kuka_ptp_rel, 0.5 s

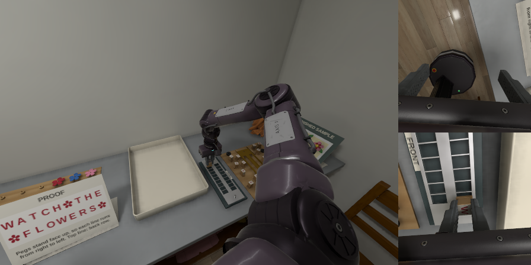R joints -59 116 23 79 -54 20 128, 450 -538 62, 0 0 -100, 42 91 0, 19. L joints 154 42 -147 113 -67 37 -172, 444 267 293, 0 0 -100, 67 -75 0, 110. Torso joints 739. Base. Camera 113 -67 667, 54 -61 -58, -75 -66 0

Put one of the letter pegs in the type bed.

R: PTP_REL {A1 -2.02, A2 2.93, A3 -4.15, A4 -0.60, A5 6.57, A6 1.88, A7 3.53}
R: GRIP(0.0)
